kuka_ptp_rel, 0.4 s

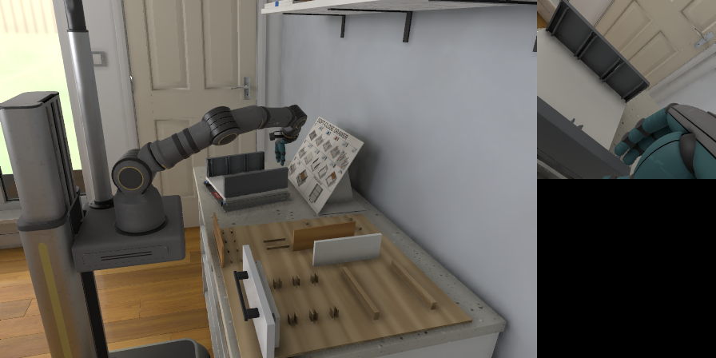R joints 9 59 56 58 -13 63 -66, 548 260 165, 1 -1 -100, -3 100 -1, 22, tips 13 22 105, 17 57 106, 4 57 105. Torso joints 495. Base. Camera 168 -1020 627, 23 90 -37, 97 -25 2

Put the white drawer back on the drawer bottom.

PTP_REL {A1 11.33, A2 -12.38, A3 -4.24, A4 17.83, A5 4.19, A6 -16.88, A7 15.82}
GRIP(22.1)
